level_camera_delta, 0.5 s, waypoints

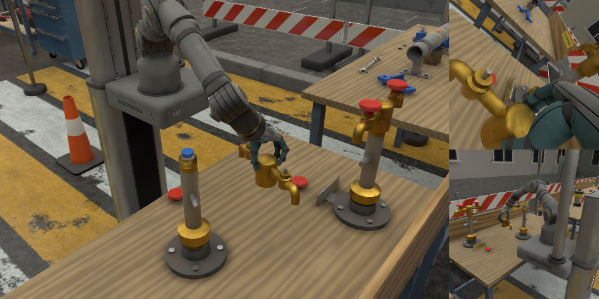R 85 527 784, 0 100 0, 87 0 50, 44, tips 13 11 105, 18 68 105, 3 67 105. Base. Camera 727, -1 53 85, 100 3 0

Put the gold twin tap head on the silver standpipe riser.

R383330437501538500485t501523495i499485497m500490498 B500500500
